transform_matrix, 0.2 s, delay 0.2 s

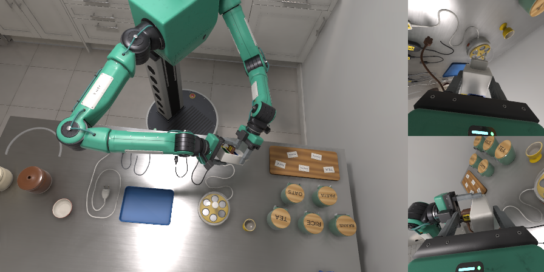R 595 -280 272, 54 59 -60, 12 -76 -64, 81. L 624 -247 223, 11 -76 -64, 83 -28 48, 58. Camera 753 -627 1231, -26 32 -91, 74 68 2
right matrix: 0.834 0.121 0.539 0.595 -0.274 -0.756 0.595 -0.280 0.479 -0.643 -0.597 0.272; gripper: 0.081
left matrix: 0.544 0.832 0.113 0.624 0.583 -0.277 -0.764 -0.247 -0.604 0.481 -0.635 0.223; gripper: 0.058

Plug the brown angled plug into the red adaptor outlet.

right matrix: 0.838 0.118 0.534 0.591 -0.276 -0.751 0.600 -0.284 0.471 -0.650 -0.597 0.276; gripper: 0.084
left matrix: 0.543 0.832 0.115 0.624 0.585 -0.276 -0.763 -0.248 -0.603 0.482 -0.636 0.223; gripper: 0.048
